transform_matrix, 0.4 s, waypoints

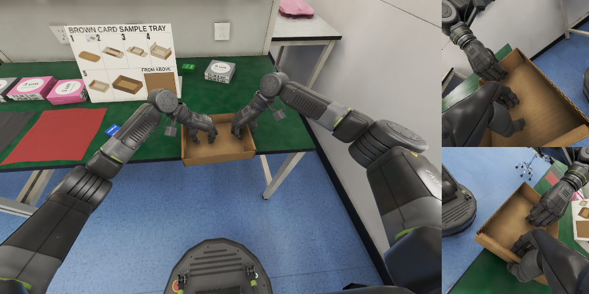R 550 -156 24, 1 -20 -98, -5 98 -20, 20, tips 16 31 124, 21 65 125, 4 66 125, -12 64 121, -28 64 109. L 541 10 18, 0 -1 -100, -5 100 -1, 31, tips 15 -24 124, 21 -70 125, 4 -70 125, -12 -70 121, -28 -72 109. Base. Head -6 46. Camera 146 -9 530, 57 -7 -82, -10 -99 1
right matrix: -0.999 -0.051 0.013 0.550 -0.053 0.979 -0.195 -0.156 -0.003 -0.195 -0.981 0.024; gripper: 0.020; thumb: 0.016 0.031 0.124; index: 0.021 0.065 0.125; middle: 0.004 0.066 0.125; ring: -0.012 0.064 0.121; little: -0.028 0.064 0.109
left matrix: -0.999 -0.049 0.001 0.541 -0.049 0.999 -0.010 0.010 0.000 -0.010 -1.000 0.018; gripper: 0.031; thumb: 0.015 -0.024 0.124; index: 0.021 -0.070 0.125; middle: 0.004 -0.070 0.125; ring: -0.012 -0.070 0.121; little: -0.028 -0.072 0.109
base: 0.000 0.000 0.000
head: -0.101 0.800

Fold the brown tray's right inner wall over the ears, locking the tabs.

right matrix: -0.999 -0.054 0.005 0.550 -0.054 0.988 -0.143 -0.157 0.003 -0.143 -0.990 0.024; gripper: 0.003; thumb: 0.018 0.061 0.111; index: 0.020 0.051 0.121; middle: 0.004 0.058 0.123; ring: -0.012 0.061 0.120; little: -0.027 0.064 0.109
left matrix: -0.999 -0.048 -0.006 0.539 -0.047 0.999 -0.021 0.011 0.007 -0.021 -1.000 0.003; gripper: 0.032; thumb: 0.014 -0.023 0.126; index: 0.021 -0.069 0.126; middle: 0.004 -0.070 0.126; little: -0.027 -0.072 0.109
head: -0.104 0.800
